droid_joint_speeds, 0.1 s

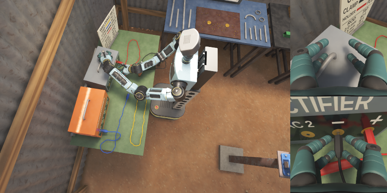R joints 26 -8 -45 96 -28 -89 140, 559 -1 875, 76 -15 -64, -19 -98 1, 26, tips 19 -21 131, 19 21 131, -19 14 129, -19 -14 129. L joints 66 4 -37 56 70 -61 55, 685 -55 1006, 40 -75 -53, -88 -47 0, 40, tips 19 28 131, 19 -28 131, -19 -33 131, -19 28 131. Torso joints 639. Base. Camera 306 642 2204, 0 -31 -95, -99 -14 5

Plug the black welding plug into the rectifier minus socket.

[0.08, -0.02, 0.07, -0.14, 0.04, 0.09, -0.02, 0.77, 0.000, 0.000, 0.000, 0.000, 0.000, 0.000, 0.000, 0.000, 0.000, 0.000, 0.000, 0.000, 0.01, -0.01, 0.00, -0.03, 0.01, 0.00, -0.02, 0.64, 0.000, 0.000, 0.000, 0.000, 0.000, 0.000, 0.000, 0.000, 0.000, 0.000, 0.000, 0.000, 0.000, 0.000, 0.000, 0.00]
